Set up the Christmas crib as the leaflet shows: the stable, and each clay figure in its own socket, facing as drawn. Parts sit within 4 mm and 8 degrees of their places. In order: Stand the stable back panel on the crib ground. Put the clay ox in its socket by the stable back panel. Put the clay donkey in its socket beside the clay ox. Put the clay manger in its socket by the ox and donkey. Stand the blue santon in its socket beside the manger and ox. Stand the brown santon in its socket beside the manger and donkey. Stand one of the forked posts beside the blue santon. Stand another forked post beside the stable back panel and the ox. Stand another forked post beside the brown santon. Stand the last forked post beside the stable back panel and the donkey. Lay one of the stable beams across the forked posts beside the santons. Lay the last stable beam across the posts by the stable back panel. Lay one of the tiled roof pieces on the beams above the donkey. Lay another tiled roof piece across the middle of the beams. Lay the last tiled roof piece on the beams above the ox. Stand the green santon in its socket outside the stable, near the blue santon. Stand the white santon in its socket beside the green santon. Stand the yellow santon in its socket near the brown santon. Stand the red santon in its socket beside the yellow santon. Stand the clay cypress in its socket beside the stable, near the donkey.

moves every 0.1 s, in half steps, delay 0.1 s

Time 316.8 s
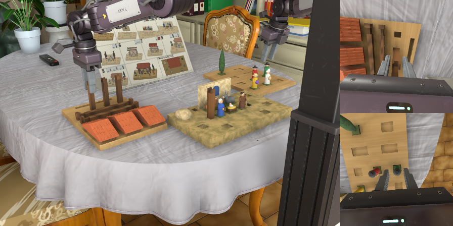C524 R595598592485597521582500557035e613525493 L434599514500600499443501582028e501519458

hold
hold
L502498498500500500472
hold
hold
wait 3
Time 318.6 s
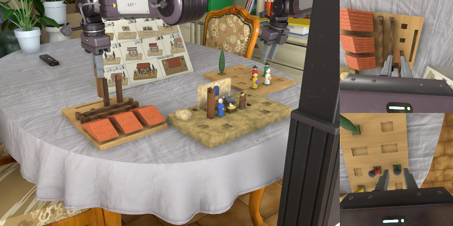C524 R595598591485597521582500557035e613525493 L445585513500600500443500582017e507523450

L609492483
L609494483
L609494483
L607494482
L607494482
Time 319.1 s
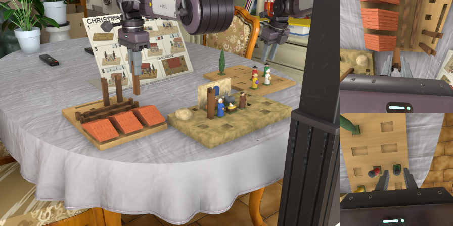C524 R595598592485597521582500557035e613525493 L475582508500600500443500582017e518525433

L607494482e510492443
L607492482
L607492482
L604496486
L590514487
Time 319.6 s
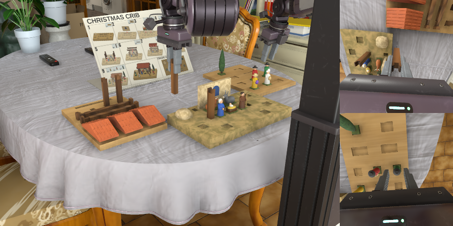C524 R595598591485597521582500557035e613525493 L505580504500600500443500582017e519523418

L567532489
L540542493
L517544495
L503528496
L500510498
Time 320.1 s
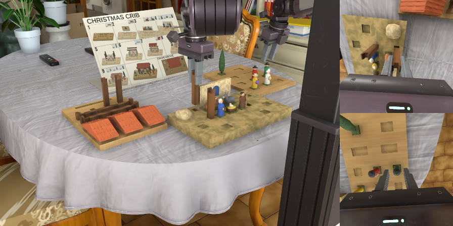C524 R595598592485597521582500557035e613525494 L518590502500600499443501582017e520522415

L498500498
hold
L498500498
L498506498
L500514498
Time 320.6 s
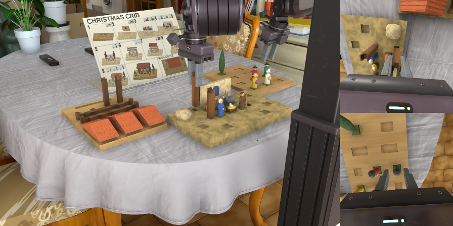C524 R595598592485597521582500557035e613525494 L517591502500600500442500582017e521522415

L500518498
L500516498
L500514498
L501516496
L500516498
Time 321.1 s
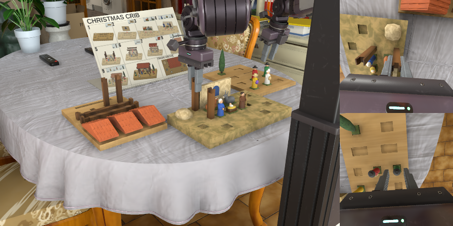C524 R595598592485597521582500557035e613525494 L517595502500600499443500582017e524523416

L500514498
hold
L498502498
hold
hold
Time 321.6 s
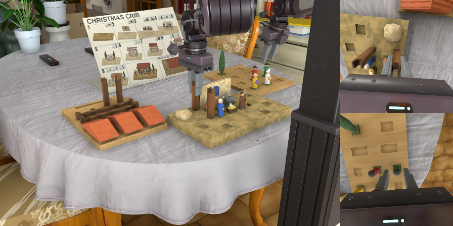C524 R595598592485597521582500557035e613525494 L517598502500600499443500582017e526523417

L500500498500500500511
hold
hold
hold
hold
hold
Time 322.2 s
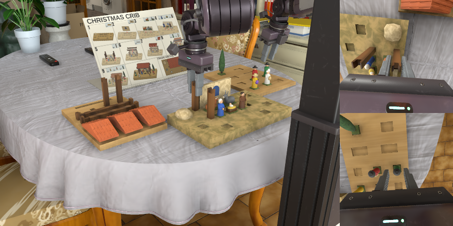C524 R595598592485597521582500557035e613525494 L517598502500600499443501582028e526523417

L500484498
L500456498
L488434500
L467424504
L443440512
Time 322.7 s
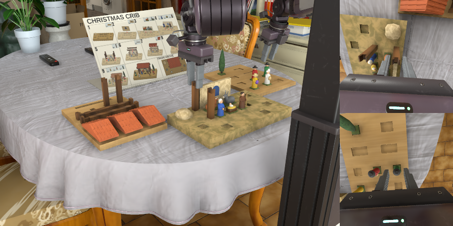C524 R595598592485597521582500557035e613525494 L517590502500600500442500582028e521523415

L419472520
L406494524
L402500524
L402500524
L402500524
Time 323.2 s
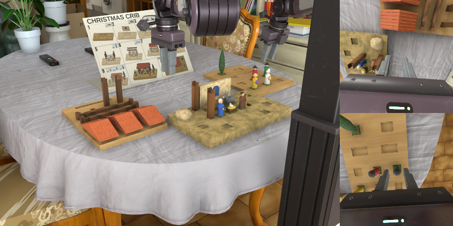C524 R595598592485597521582500557035e613525494 L495582508501600499442501582028e520524424

L402502524
L402502524
L402500524
L402500524
L402500524502500502500
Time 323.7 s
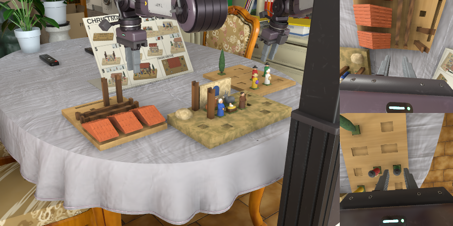C524 R595598592485597521582500557035e613525493 L467583515501600499443501582028e515525440

L405500522
L424510517
L456524510
L481526503
hold
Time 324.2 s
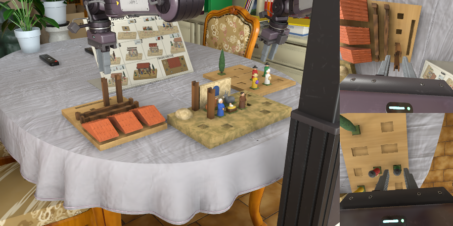C524 R595598592485597521582500557035e613525493 L445586521500600499443501582028e505521455

hold
hold
L500500498
L498512498
L498530498
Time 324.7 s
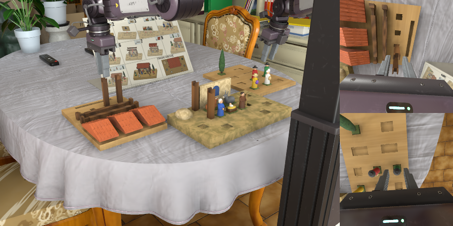C524 R595598591485597521582500557035e613525493 L445587521500600500443500582028e505521455

L500542500
L500544498
L500536498
L502526498
L502514498
